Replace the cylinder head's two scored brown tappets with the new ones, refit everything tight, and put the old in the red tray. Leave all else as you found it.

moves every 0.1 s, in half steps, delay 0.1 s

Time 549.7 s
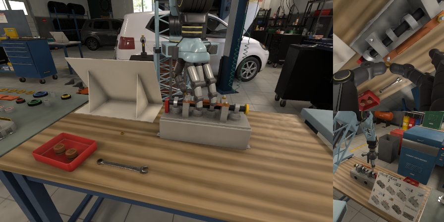C528 R516553380497600501555502416005t500484659i530594676m500512660r470596676e502407466

R500516500502498499500
R501514502500486500500
R501510502499472498500
R501508502499466498500
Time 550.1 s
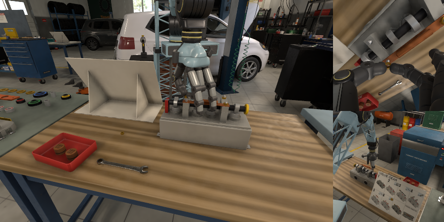C528 R517556380498600502558503419005t500484659i530594676m500512660r470596676e502409464

R500506500500468500500
R500504500500480500500
R500500500
hold
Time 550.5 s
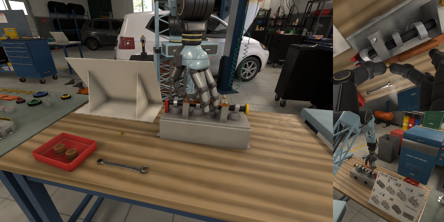C528 R517557381498600502573502432005t500484659i530594676m500512660r470596676e499410463

hold
R499504498t500515490m500479487r500499501
R500508500
R500508500500504500500
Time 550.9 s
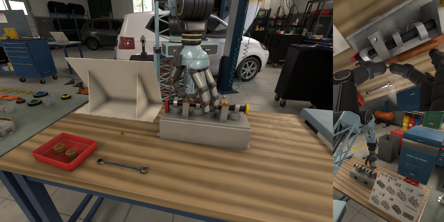C528 R517558381498600501574502433005t500484659i530594676m500512660r470595676e499410463

R500506500500510500500
R500506500500518500500
R500506500500526500500
R500506500500540500500
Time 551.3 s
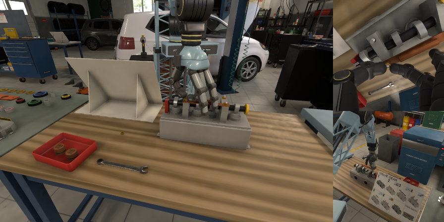C528 R517558381498600501569502428005t500484659i530594676m500512660r470595677e500410463

R500506500500554500500e517500496
R499506498500568500500
R499506498502576499500
R499506498502582499500
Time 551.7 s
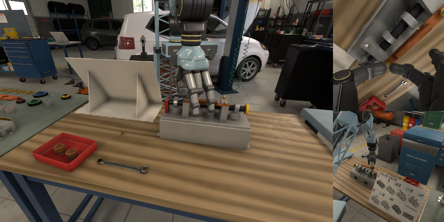C528 R517558381499600501540502408005t500484659i530594676m500512660r470595677e503409463

R500506500500582500500
R500506500500582500500
R500506500500582500500
R500506500502584499500
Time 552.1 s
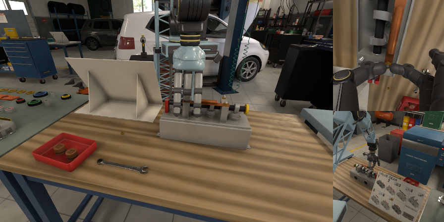C528 R516558380500600502483502401005t500484659i530594676m500512660r470595677e510408463

R500506500503584500500
R500506500503582500500
R500506500500582500500
R500506500500582500500e528500499
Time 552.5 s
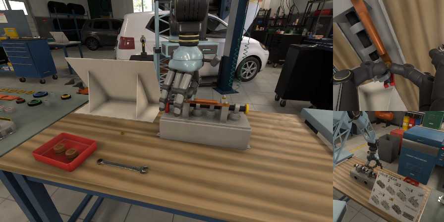C528 R516558381501600503437503422005t500484659i530594676m500512660r470595677e517408462

R500506500500576500500
R500506500501550502500
hold
R502506499500504500500
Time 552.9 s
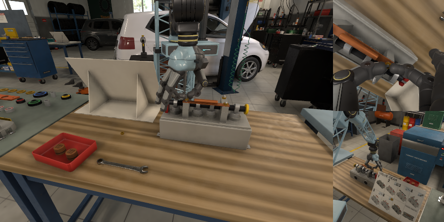C528 R516558381502600501405502468005t500484659i530594676m500512660r470595677e523408463

hold
hold
Rt500512492m500484491
R502506499500498500500t500504498m500494498
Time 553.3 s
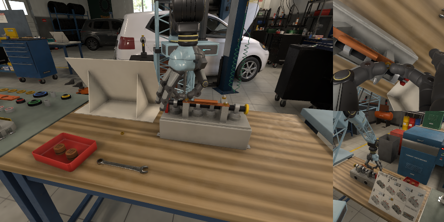C528 R516558381502600501405502470005t500484659i530594676m500512660r470595677e523408463

R502506499500492500500t500499500m500500501
R502506499500482500500m500501500
R500504500501454502500t500498500
R500504500501424502500m500501500
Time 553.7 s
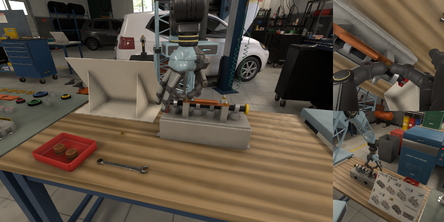C528 R516558381502600501408502461006t500483658i530594676m500513660r470595677e522408463

R500502500500408500500t500496500m500503500
R500502500500404500500t500495500m500504500
R501500502500406500500t500495500m500504500
R503500500500406500500t500499500i500511494m500502500r500511494
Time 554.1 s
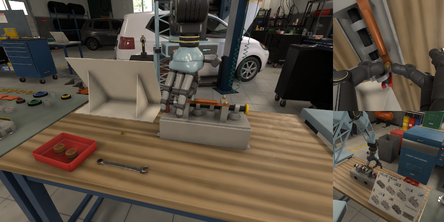C528 R516559380500600502450502413014t500479659i530594676m500516660r470595677e516408462

R500500500500406500500t500502500i500519489r500517491
R500500500500406500500i500520488r500520487
R501500502500406500500i500518488m500499500r500516489e454506502
R501500502500406500500i500511492r500513490
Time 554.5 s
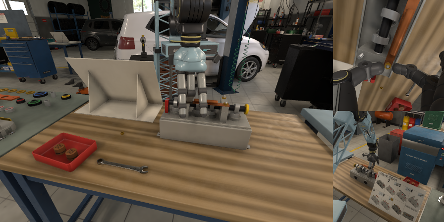C528 R516559380499600502515503401015t500480658i530614666m500518661r470613666e508409462

R498500501500406500500t500501499i500508494r500509493
R500498500500412500500
R501498502500444500500r500502498
R500500500i500501499
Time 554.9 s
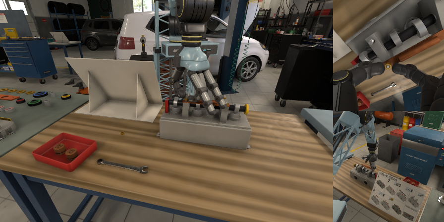C528 R517559381498600502567503426013t500481658i530624658m500517660r470624658e500410463

hold
Rr500501499
Rt500501500m500498499
Rt500504500m500496499
Rt500503499i500498501m500494497r500498502
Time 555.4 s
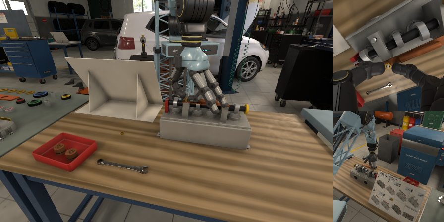C528 R516559381498600502574503432012t500481658i530625657m500517660r470624657e499411463

Rt500501500i500500499m500499500r500501500
R500500500500502500500i500501499m500499500
R500500500500506500500t500502499i500498502m500496499r500498502
R500500500500516500500r500496504
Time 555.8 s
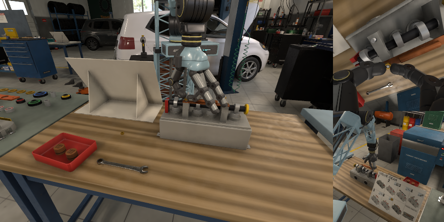C528 R517559381498600502573503432007t500483657i530623657m500513659r470625657e499411463

R500500500500544500500t500503499i500495505r500496504
R500500500500574500500i500494505m500495498r500496503
R500500500500592500500t500504498i500492506m500494497r500495504
R500502500500596500500m500493497r500496503
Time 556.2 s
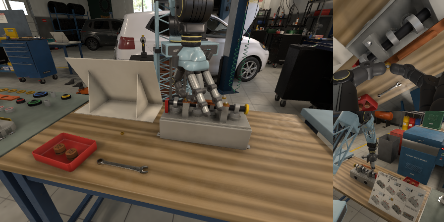C528 R517558381498600502550503414006t500483658i530620661m500513659r470619662e503410463

R500502500500596500500t500505498i500492505r500498502
R501502502500596500500t500506497i500492505m500492496r500498501e531496500
R501502502500594500500i500492505r500498502
R501502502500594500500t500505497i500492505r500496503
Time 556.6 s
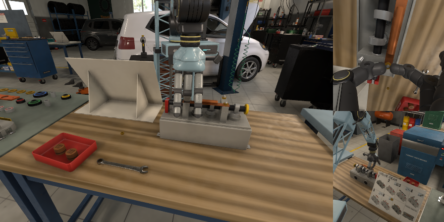C528 R516558381500600502483502401006t500484658i530610668m500513659r470612667e510409462

R501502502500594500500i500492505m500493497r500493504
R501502502500594500500t500504498i500492504r500495503
R501502502500594500500i500494503
R501502502502590499500i500495502r500496502
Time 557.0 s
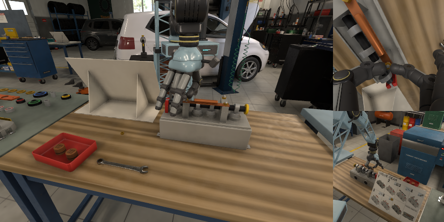C528 R516558381501600502425502434006t500484658i530600674m500513659r470605671e518408463

R503502500500558500500m500494497
Rr500495502
R502502499r500496502
R502502499500498500500r500495502
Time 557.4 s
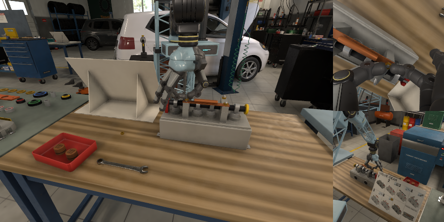C528 R516558381502600501404502471006t500484658i530595676m500513660r470601673e524408463

Rt500503499m500495498
Rt500501499m500498499r500501500
R502502499500496500500t500499500m500501500r500503499
R502502499500490500500
R502502499500480500500t500498500m500501500
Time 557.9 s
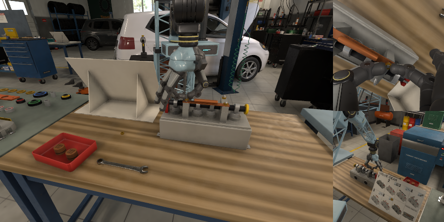C528 R516558381502600501405502470007t500484658i530595676m500514659r470600674e524408463

R500500500500452500500t500498500m500501500
R500500500500424500500t500498500m500502500
R500500500500408500500m500502500
R500500500500406500500t500499500
